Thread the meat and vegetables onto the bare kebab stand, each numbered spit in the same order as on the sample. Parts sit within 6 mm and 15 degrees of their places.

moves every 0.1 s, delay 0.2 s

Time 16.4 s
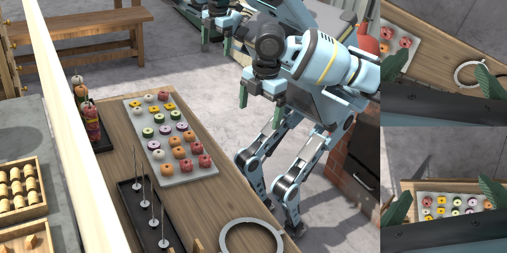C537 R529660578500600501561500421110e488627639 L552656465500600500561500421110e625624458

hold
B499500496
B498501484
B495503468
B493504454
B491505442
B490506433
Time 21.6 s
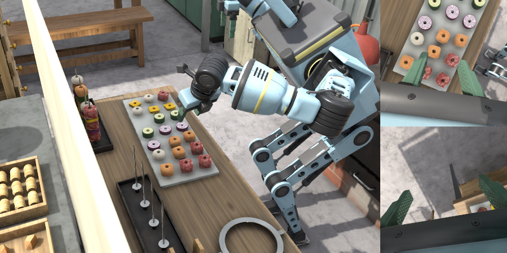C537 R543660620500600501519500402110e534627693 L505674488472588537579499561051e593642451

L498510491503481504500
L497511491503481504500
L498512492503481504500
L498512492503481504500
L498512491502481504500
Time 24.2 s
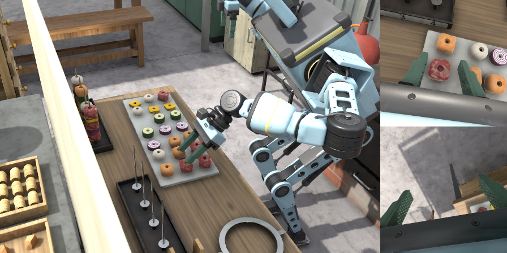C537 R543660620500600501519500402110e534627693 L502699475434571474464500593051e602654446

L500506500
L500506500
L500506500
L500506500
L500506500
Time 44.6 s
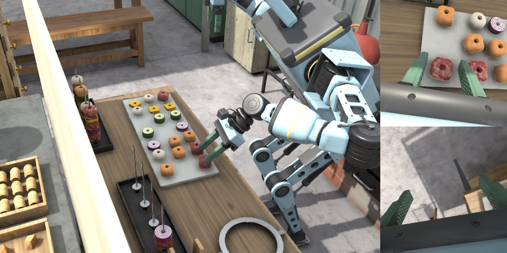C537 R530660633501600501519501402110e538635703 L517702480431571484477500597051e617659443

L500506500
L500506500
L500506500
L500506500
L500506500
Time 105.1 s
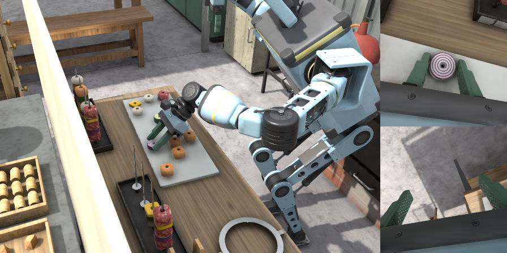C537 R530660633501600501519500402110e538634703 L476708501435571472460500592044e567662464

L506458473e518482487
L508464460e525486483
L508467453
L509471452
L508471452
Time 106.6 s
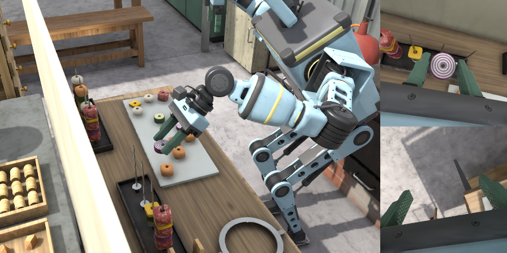C537 R530660633501600501519500402110e538634703 L488661435435571472460499592044e596650448

L504504480
L502502492
L500501498
hold
hold
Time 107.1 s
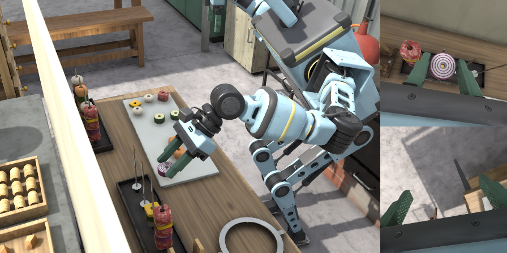C537 R530660633501600501519500402110e538634703 L490664422435570472460500592044e598651447

L491500497
L482501493
L479503492e478495508
L483504493e482494507
L490505495
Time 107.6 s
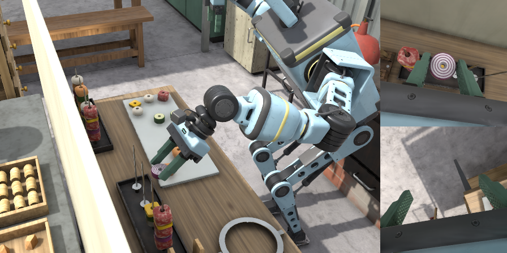C537 R530660633501600501519501402110e538634703 L484665420435571472460500592044e592650450

L496508498
L499512499
L500515500
L500523500
L500530500
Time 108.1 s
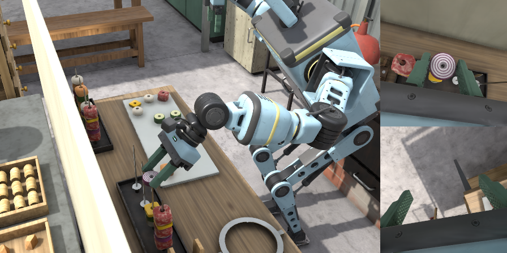C537 R530660633501600501519501402110e538634703 L481670418435570472460500592044e590651450

L500535500
L500537499
L500533500
L500525500
L500514500
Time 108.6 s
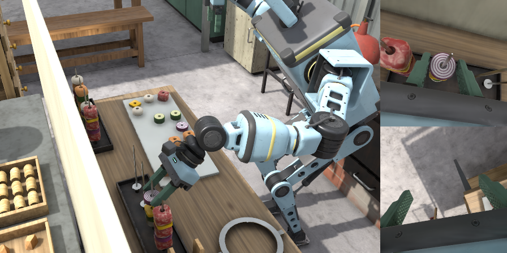C537 R530660633501600501519500402110e538634703 L481688418435570472460500592044e592658449

L500507500500500500512
hold
hold
hold
hold
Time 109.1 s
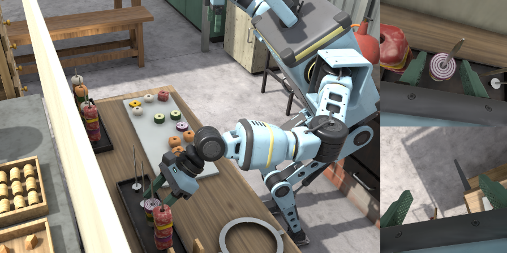C537 R530660633501600501519500402110e538634703 L481692418435570472460500592056e592659449

hold
L505496503
L512491506
L523483511
L529479519500501500500
L521483533500505499500
L508490546501510499496e512496497
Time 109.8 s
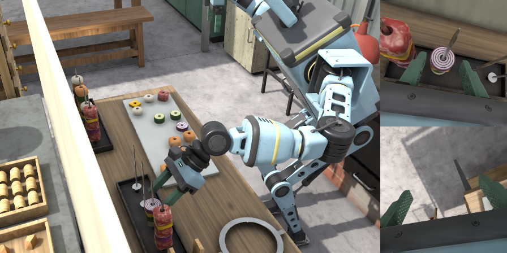C537 R530660633501600501519500402110e538634703 L488687422435570472460500592056e602658446

L494499554501512500500e500496500
L487504555500512500500
L483507556500512500500
L483507556500513500500
L482507556500514500500
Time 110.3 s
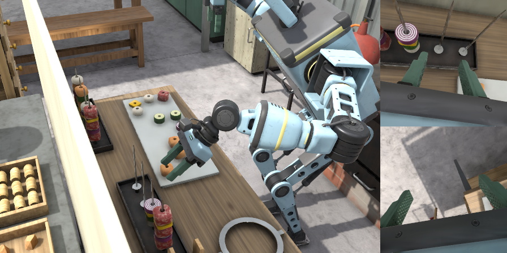C537 R530660633501600501519501402110e538635703 L489684447431571484477500597052e601657446

L483506556500514500500e478497507
L483507555500514500500
L483506556500515500500
L483507556501515500500
L483506555501515500500
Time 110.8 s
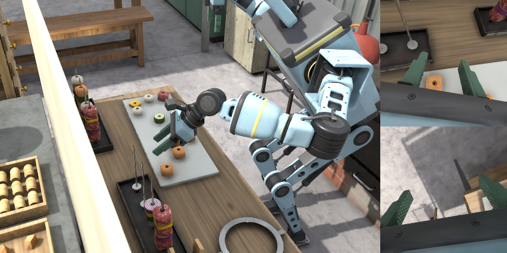C537 R530660633501600501519501402110e538634703 L479688477429571501502500600052e589657450

L484506555500515500500e470500516
L484506555500515500500e471500517
L484506555500514500500e471501519
L484506555500513500500e470501522
L484506555500513500500
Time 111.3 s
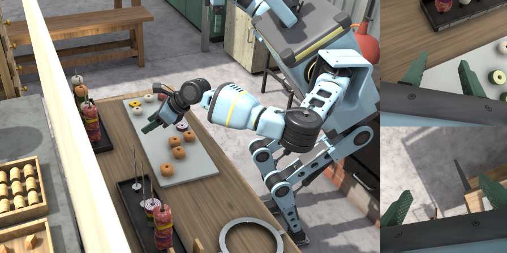C537 R530660633501600501519501402110e538635703 L471691507433571521530500595052e573658459

L484507555500513500500
L484506555500512500500
L484507553500511501500
L486513548501509501500
L488518539501508500500e481508526
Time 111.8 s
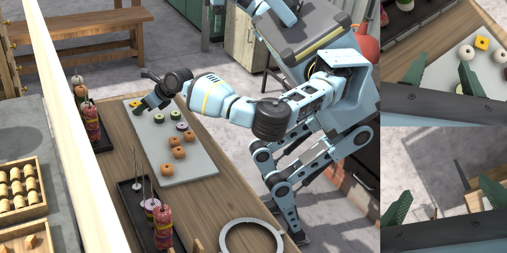C537 R530660633501600501519501402110e538634703 L462695537440571536551500586052e557660474

L493519524500505500500
L497515511
L499509503
hold
hold
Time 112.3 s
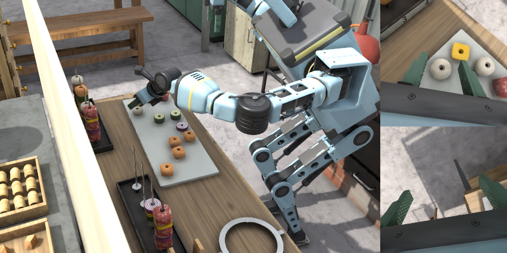C537 R530660633501600501519501402110e538634703 L458703551443571542559500581052e551664483

hold
L501501499
L501503500
L500505500
L500506500
L500506500
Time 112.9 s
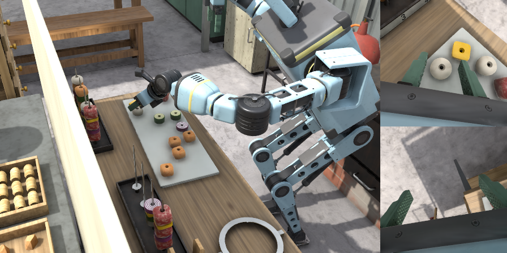C537 R530660633501600501519500402110e538634703 L458704551443571542559500581052e551665482

L500505500
L500505500
L500506500
L500506500
L500506500
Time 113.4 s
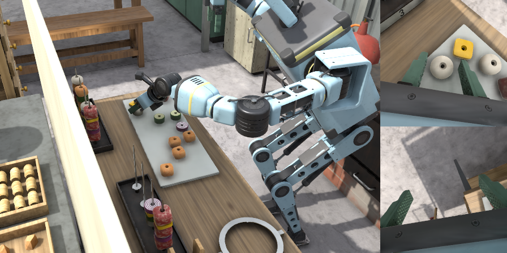C537 R530660633501600501519500402110e538634703 L458707551443571542559500581052e551666482

L500506500
L500504500
hold
L500500500500500500497
L500500500500500500496
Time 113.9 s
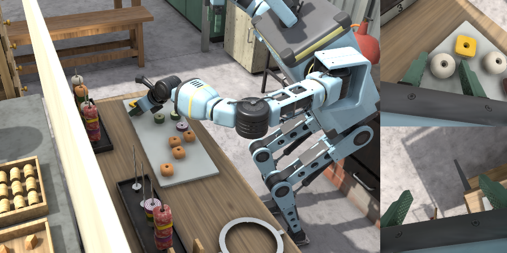C537 R530660633501600501519500402110e538634703 L458710551443571542559500581052e551668483

hold
L500500500500500500497
hold
L500500500500500500497
hold
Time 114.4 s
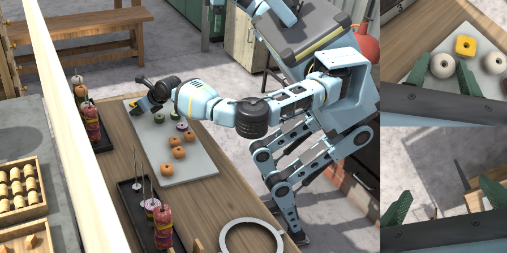C537 R530660633501600501519500402110e538634703 L458710551443571542559500581045e551668483

L500500500500500500497
hold
L500500500500500500497
hold
hold
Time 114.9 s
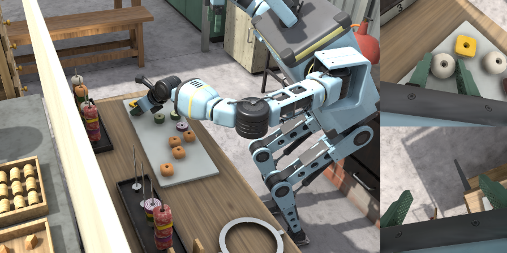C537 R530660633501600501519500402110e538634703 L458710551443571542559500581038e551668483

L500500500500500500496
L500500500500500500509
hold
L500500500500500500497
L500500500500500500509
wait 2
L500493500
L500484499
L501470496500499500500
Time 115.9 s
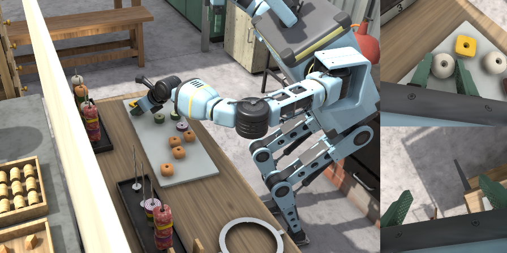C537 R530660633501600501519500402110e538635703 L458710551443571542559500581037e551667483

L504462490500497500500
L511464476500494500500
L517474461500491500500e522482471
L520482452500489500500
L521485450500488499500
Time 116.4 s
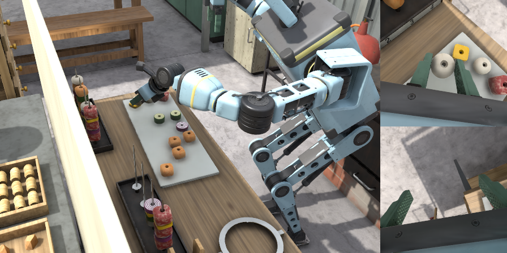C537 R530660633501600501519500402110e538634703 L461694544440571538554500584037e557659475

L521487450500488499500
L521487449500487500500
L522487449500486500500
L522487449500486500500e534493477
L521487449500486499500e532491481
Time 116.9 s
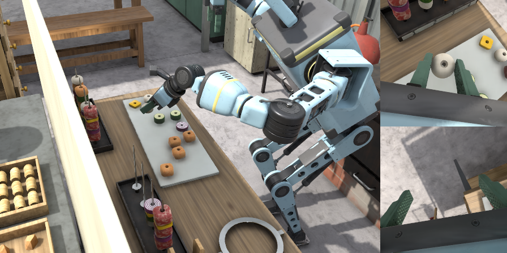C537 R530660633501600501519500402110e538634703 L472686517433570523533500595037e574655459

L520487448500485499500
L517487447499485500500
L514488446499485500500
L510487445500485500500
L508488444500485500500
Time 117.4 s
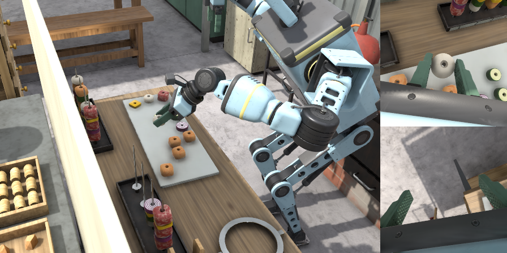C537 R530660633501600501519500402110e538634703 L483679489429571504506500600037e590653450

L507488444500486500500e515496496
L506487444500486500500e511495497
L506487444500487500500e510498497
L506488444500488500500e508498498
L506487444500488500500
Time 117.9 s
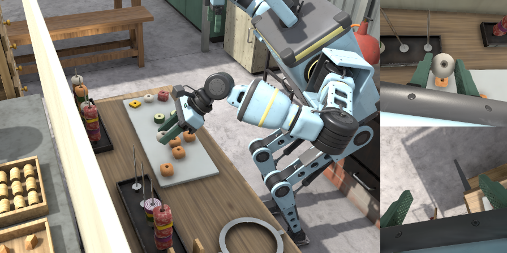C537 R530660633501600501519501402110e538635703 L487672459431571486480500598037e597652447

L507488446499489500500
L506488449499491500500
L505489454500493500500
L504492467
L503495480
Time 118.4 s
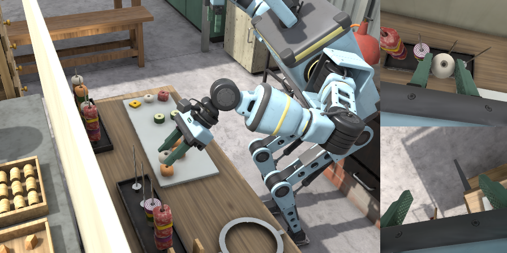C537 R530660633501600501519500402110e538635703 L490666430435571473461500592037e598651447

L501498491
hold
L499500500
hold
L498500499
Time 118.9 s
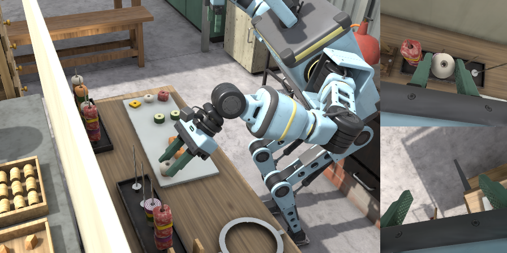C537 R530660633501600501519500402110e538635703 L491664422435571472460500592037e598651447

L491500496
L482501493
L479503492
L482504493
L489505495
